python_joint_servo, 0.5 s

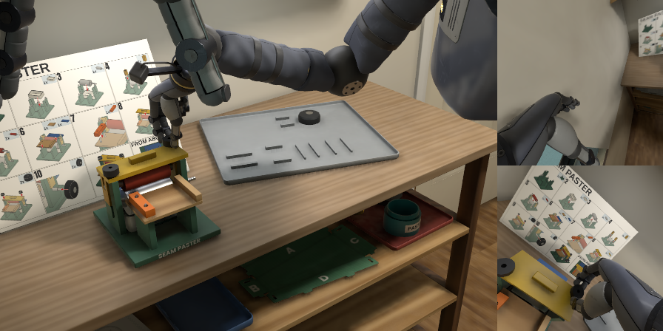R joints 29 17 -34 99 -6 -104 73, 561 -201 151, 1 1 -100, 69 -72 0, 19, tips 15 29 124, 24 64 126, 6 63 125, -10 42 56, -22 42 51. L joints 10 83 36 112 87 -101 18, 397 464 514, 0 0 -100, -100 0 0, 96, tips 15 12 123, 21 -106 124, 4 -106 125, -13 -107 122, -28 -104 102. Torso joints 812. Base. Camera 282 738 619, 12 -87 -48, -99 -12 -4
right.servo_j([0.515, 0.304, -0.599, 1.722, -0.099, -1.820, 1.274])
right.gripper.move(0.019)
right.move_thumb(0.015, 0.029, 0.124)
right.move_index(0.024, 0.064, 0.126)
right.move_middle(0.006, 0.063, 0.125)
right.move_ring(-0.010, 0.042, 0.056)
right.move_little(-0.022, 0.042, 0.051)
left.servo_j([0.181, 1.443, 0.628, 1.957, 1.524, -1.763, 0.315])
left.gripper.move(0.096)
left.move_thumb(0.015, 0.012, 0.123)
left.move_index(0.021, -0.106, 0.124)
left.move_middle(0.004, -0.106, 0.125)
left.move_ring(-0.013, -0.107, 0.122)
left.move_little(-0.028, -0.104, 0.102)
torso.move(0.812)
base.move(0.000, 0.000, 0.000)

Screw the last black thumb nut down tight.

right.servo_j([0.561, 0.184, -0.572, 1.595, -0.232, -1.987, 1.461])
right.gripper.move(0.005)
right.move_thumb(0.017, 0.044, 0.120)
right.move_index(0.022, 0.054, 0.123)
right.move_middle(0.006, 0.057, 0.123)
right.move_ring(-0.011, 0.042, 0.056)
right.move_little(-0.021, 0.042, 0.051)
left.servo_j([0.182, 1.440, 0.631, 1.955, 1.523, -1.766, 0.312])
